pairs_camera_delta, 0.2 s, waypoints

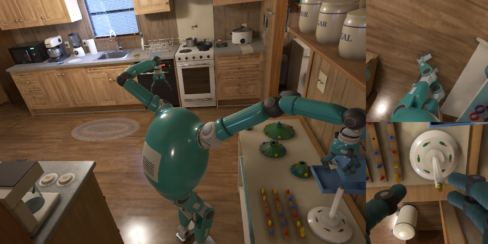R 590 185 893, 10 84 53, 99 -2 -16, 45, tips 0 -32 146, 12 31 146, -12 30 147. L -169 -245 1820, 11 84 52, 98 -20 10, 126, tips 0 75 145, 12 -74 147, -12 -74 147. Base. Camera 1000, -12 -84 -53

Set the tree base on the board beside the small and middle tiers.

R: position x=+16 y=+29 z=-14 rotation rx=-0.4 ry=-0.3 rz=-1.0 grip=+1 thumb thumb_x=+0 thumb_y=-1 thumb_z=+0 index index_x=+0 index_y=+0 index_z=+0 middle middle_x=+0 middle_y=+0 middle_z=+0 | L: position x=+0 y=+0 z=+0 rotation rx=+0.1 ry=+0.0 rz=+0.0 | base forward=+0 left=+0 turn_left=+0.0
